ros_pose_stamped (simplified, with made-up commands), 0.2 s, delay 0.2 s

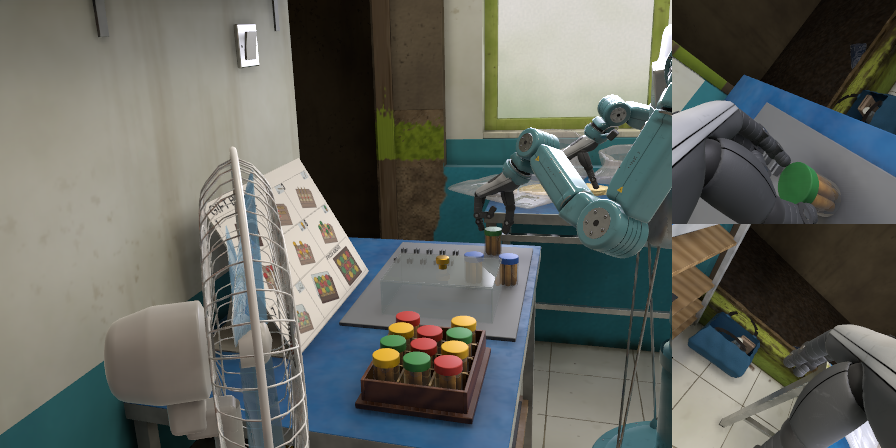R 316 -332 869, -6 0 -100, 100 0 -6, 96, tips 15 -12 123, 21 106 124, 4 106 125. L 453 57 856, 1 0 -100, -98 21 0, 27, tips 15 -17 125, 15 -75 126, 6 -44 74. Base. Camera 160 1509 1300, 41 -87 -28, -91 -41 -6
right_pose: {position: {x: 0.3163, y: -0.3323, z: 0.8686}, orientation: {x: -0.707, y: -0.707, z: 0.019, w: 0.021}}
right_gripper: {position: 0.0960}
right_thumb: {thumb_x: 0.0150, thumb_y: -0.0120, thumb_z: 0.1231}
right_index: {index_x: 0.0212, index_y: 0.1056, index_z: 0.1243}
right_middle: {middle_x: 0.0040, middle_y: 0.1063, middle_z: 0.1253}
left_pose: {position: {x: 0.4534, y: 0.0569, z: 0.8557}, orientation: {x: -0.629, y: 0.778, z: -0.001, w: 0.003}}
left_gripper: {position: 0.0274}
left_thumb: {thumb_x: 0.0151, thumb_y: -0.0172, thumb_z: 0.1246}
left_index: {index_x: 0.0153, index_y: -0.0753, index_z: 0.1258}
left_middle: {middle_x: 0.0060, middle_y: -0.0440, middle_z: 0.0739}
base: {forward: 0.0000, left: 0.0000, turn_left: 0.000}

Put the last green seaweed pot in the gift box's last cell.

right_pose: {position: {x: 0.3164, y: -0.3324, z: 0.8686}, orientation: {x: -0.707, y: -0.707, z: 0.019, w: 0.021}}
left_pose: {position: {x: 0.4535, y: 0.0571, z: 0.8506}, orientation: {x: -0.629, y: 0.777, z: -0.001, w: 0.003}}
left_gripper: {position: 0.0073}
left_thumb: {thumb_x: 0.0152, thumb_y: -0.0217, thumb_z: 0.1237}
left_index: {index_x: 0.0153, index_y: -0.0685, index_z: 0.1249}
left_middle: {middle_x: 0.0057, middle_y: -0.0441, middle_z: 0.0735}
base: {forward: -0.0002, left: 0.0000, turn_left: 0.000}
